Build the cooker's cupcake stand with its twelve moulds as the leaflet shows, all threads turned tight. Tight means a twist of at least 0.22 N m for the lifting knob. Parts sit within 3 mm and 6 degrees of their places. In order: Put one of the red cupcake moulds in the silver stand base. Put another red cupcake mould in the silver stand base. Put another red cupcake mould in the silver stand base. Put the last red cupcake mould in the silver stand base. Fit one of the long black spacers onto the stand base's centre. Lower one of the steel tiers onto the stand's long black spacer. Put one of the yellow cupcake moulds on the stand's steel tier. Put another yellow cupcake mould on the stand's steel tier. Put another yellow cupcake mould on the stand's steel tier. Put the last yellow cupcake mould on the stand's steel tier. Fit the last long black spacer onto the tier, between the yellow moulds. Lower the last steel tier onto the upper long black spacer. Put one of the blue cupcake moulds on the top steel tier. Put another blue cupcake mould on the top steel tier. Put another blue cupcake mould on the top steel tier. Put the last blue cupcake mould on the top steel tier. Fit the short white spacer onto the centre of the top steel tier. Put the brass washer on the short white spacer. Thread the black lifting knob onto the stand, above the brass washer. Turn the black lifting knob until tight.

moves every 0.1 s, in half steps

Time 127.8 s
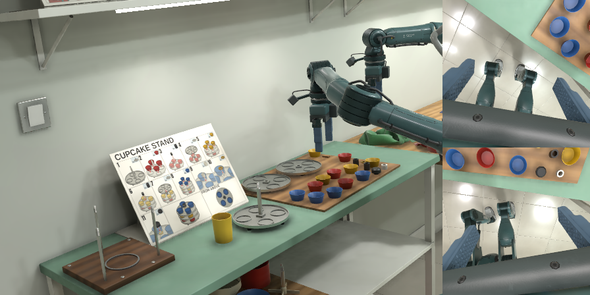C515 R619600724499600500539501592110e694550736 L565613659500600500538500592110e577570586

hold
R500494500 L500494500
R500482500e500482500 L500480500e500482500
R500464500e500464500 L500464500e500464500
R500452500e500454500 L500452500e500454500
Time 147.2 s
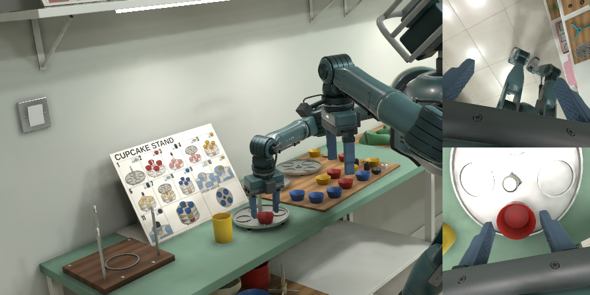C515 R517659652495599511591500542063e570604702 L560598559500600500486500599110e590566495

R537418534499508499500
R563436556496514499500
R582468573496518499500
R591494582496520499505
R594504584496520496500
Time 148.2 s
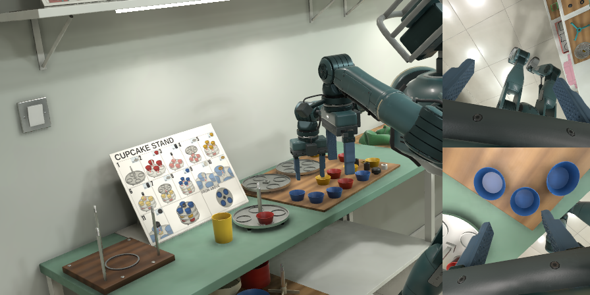C515 R557647687499600504599501512068e608599744 L560598559500600500486500599110e590566495

R594508582496522499500
R591506579494520497500
R588506576496518499500
R577510568496514499500
R564518558499510499500
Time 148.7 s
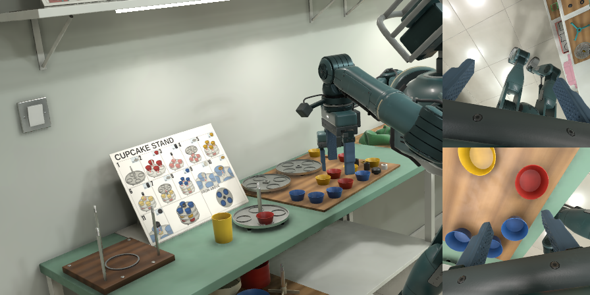C515 R583649710500600500600500493068e645587752 L560598559500600500486500599110e590566495

R547526541
R528532525
R513528513
R504514504
hold
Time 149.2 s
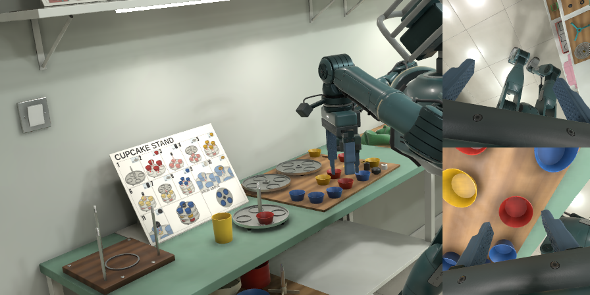C515 R590656717500600500600500492068e654582751 L560598559500600500486500599110e590566495

hold
R499516501
R499534501
R499538501497502500500
R500534500
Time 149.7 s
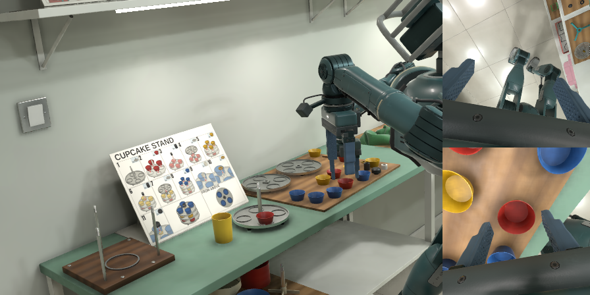C515 R590660717500600500600500491068e652583752 L560598559500600500486500599110e590566495

R500526500500500500500
R500518500
R500510500
hold
hold
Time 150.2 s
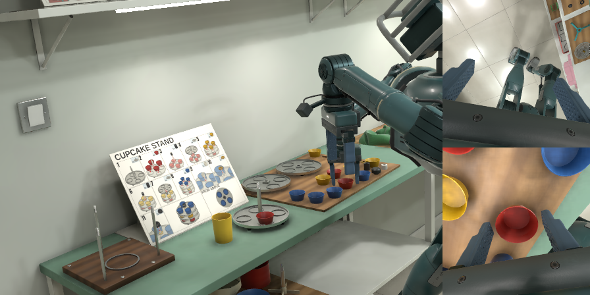C515 R590665717500600499600500491068e651584752 L560598559500600500486500599110e590566495

hold
R500498500500500500480
hold
hold
hold
R500500500500500500493
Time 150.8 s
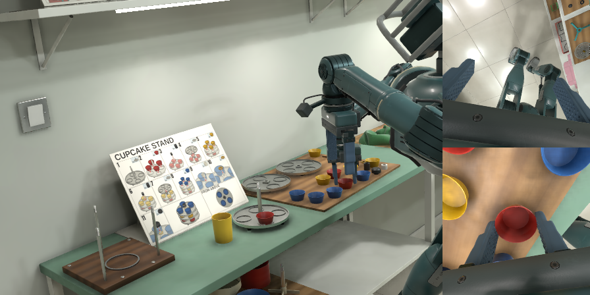C515 R590665717500600499600500491052e651584752 L560598559500600500486500599110e590566495

hold
R500482500
R500450500
R480432492
R446434475500502500500
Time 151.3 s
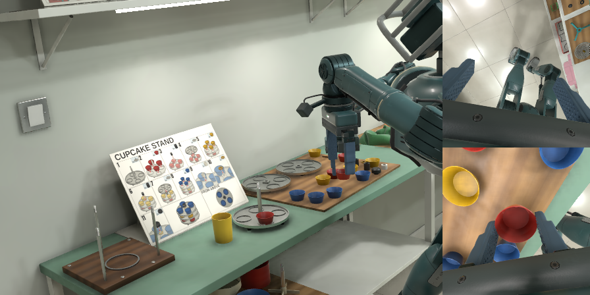C515 R587654716500600499600500491051e652583752 L560598559500600500486500599110e590566495

R414454459
R394478451500504500500e373558498
R385494445e363552485
R385498443501504501500
R387498444501504501500
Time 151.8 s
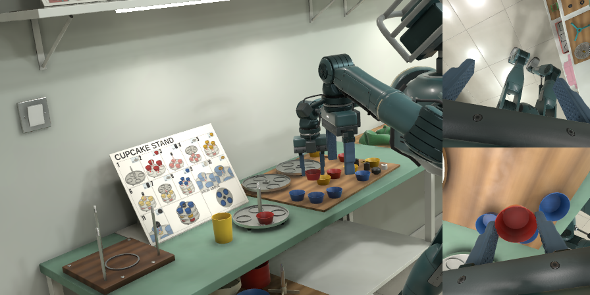C515 R558650702501600499599499487051e620596749 L560598559500600500486500599110e590566495

R387498444501504501500
R385500445500504503500
R385500445500504503500
R388500445
R394500448501504501500
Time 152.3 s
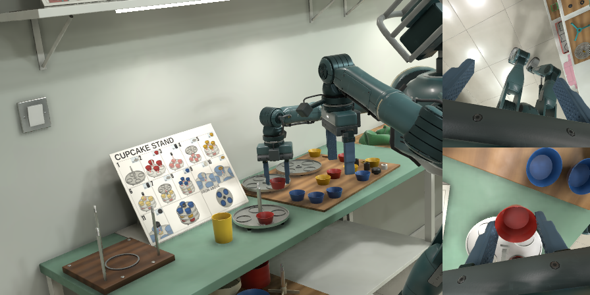C515 R528650687501600499599499484051e591602732 L560598559500600500486500599110e590566495

R406506455
R419512462499502501500
R439522473
R463532486500500503500
R483530494
